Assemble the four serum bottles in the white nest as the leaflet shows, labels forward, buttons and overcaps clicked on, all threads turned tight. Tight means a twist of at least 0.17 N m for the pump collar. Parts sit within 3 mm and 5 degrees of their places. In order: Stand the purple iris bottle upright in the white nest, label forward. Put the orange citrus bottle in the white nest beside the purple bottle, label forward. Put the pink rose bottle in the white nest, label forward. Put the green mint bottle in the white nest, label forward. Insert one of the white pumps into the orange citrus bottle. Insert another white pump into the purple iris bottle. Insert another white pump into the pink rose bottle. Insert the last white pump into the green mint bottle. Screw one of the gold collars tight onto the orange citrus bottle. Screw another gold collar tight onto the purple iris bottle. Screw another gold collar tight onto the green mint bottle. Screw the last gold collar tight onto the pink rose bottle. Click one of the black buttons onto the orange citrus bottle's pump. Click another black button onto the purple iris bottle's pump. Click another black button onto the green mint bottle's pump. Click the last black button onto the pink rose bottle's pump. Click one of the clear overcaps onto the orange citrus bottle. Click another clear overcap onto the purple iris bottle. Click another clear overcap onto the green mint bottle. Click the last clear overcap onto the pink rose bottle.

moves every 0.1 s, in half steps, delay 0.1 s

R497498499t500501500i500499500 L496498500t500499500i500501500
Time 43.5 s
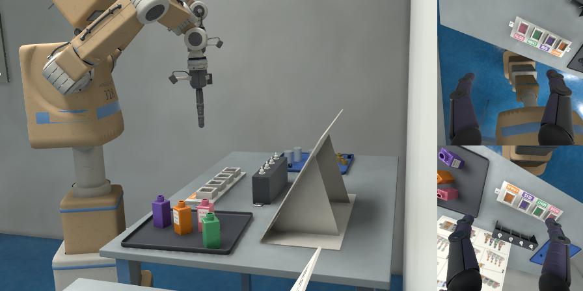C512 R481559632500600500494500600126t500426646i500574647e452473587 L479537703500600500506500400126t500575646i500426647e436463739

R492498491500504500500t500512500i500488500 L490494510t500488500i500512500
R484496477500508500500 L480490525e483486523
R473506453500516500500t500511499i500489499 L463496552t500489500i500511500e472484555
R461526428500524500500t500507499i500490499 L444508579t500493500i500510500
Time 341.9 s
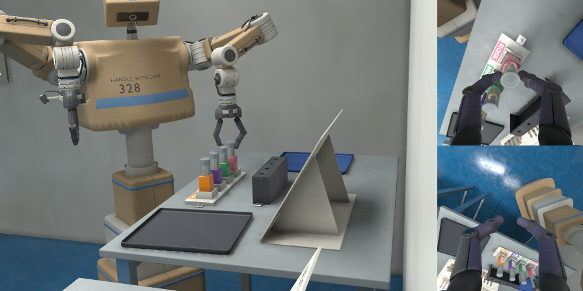C512 R389567624500600500482500598023t500480646i500520646e337484622 L503593688500600500597500524029t500524645i500478646e536495720

L501494502t500507500i500492500
L501474502t500507501i500492501
L501446502t500503501i500495501
L499412503
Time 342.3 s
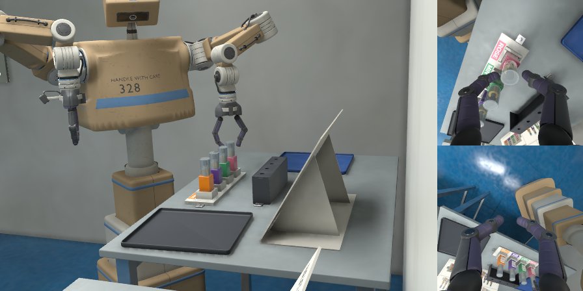C512 R389567624500600500482500598023t500480646i500520646e337484622 L503587688500600500597500524043t500531646i500471646e536491722

L498392504
L499400505e486438536
L500430504e487458526
L501462502501500502500e491480512
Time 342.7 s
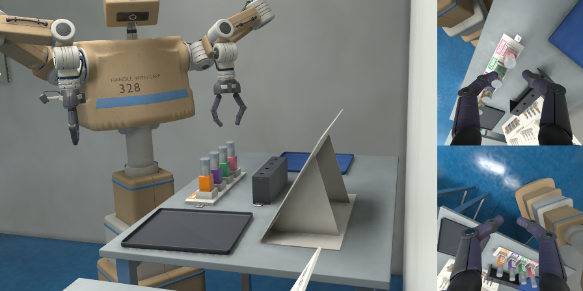C512 R389567624500600500482500598023t500480646i500520646e337484622 L503568688501600499597500524043t500530646i500470647e533479729

hold
Lt500501500
hold
hold
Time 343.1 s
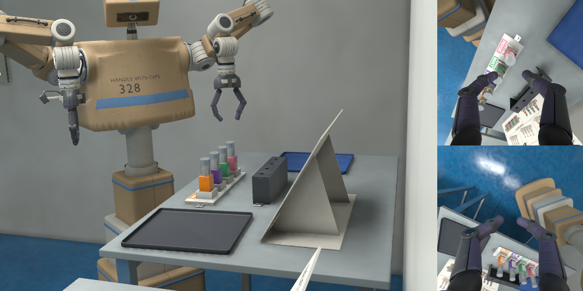C512 R389567624500600500482500598023t500480646i500520646e337484622 L503567688500600500597500524044t500531646i500470647e533479730

hold
hold
L499498503
hold
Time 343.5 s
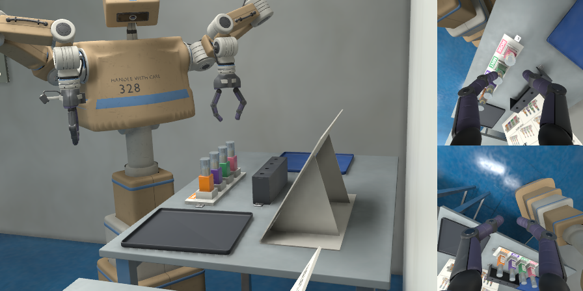C512 R389567624500600500482500598023t500480646i500520646e337484622 L503567688500600500597500524044t500531646i500470647e533479730

hold
hold
hold
hold
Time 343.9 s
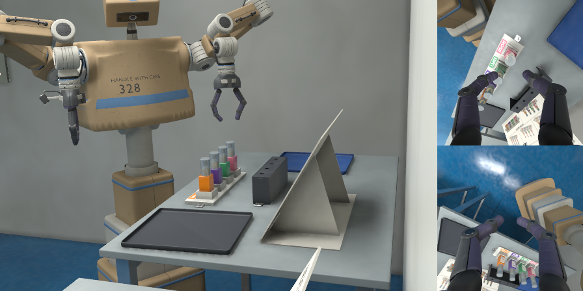C512 R389567624500600500482500598023t500480646i500520646e337484622 L503567688500600500597500524044t500531646i500470647e533479730

done
